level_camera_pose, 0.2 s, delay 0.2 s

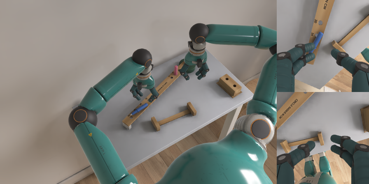R 184 960 792, 1 100 -1, 97 -1 23, 31, tips 0 -24 145, 12 23 147, -12 23 146. L -20 1007 722, 2 100 -1, 90 -2 -44, 32, tips 0 25 145, 12 -24 147, -12 -24 147. Base. Camera 1138, -4 80 60, 100 5 0
R546740448501600499597499523031t500500500i500500500m500500500 L495752430502600499590498456032t500500500i500500500m500500500 B500500500

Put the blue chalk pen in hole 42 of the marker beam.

R546740448501600499597499523030 L493756434502600499565498424032i500500499m500499500
